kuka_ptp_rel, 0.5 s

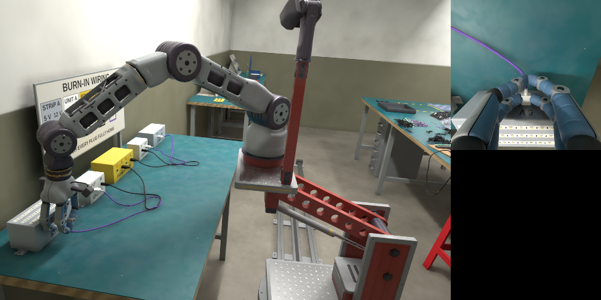R joints -42 60 65 -5 53 -41, 833 474 51, 7 -3 -100, 7 100 -2, 0, tips 19 -1 147, 18 8 148, -18 14 145, -18 -13 145. Torso joints 409. Base. Camera 362 1203 570, 6 -94 -34, -99 -8 6

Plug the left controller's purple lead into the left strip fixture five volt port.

PTP_REL {A1 0.05, A2 0.03, A3 -0.25, A4 0.01, A5 0.21, A6 -0.07}
GRIP(23.2)
SET_thumb({thumb_x 0.0, thumb_y -50.0, thumb_z 21.7})
SET_index({index_x 0.0, index_y 55.3, index_z 32.2})
SET_middle({middle_x 0.0, middle_y 45.3, middle_z 26.7})
SET_ring({ring_x 0.0, ring_y -46.6, ring_z 26.8})
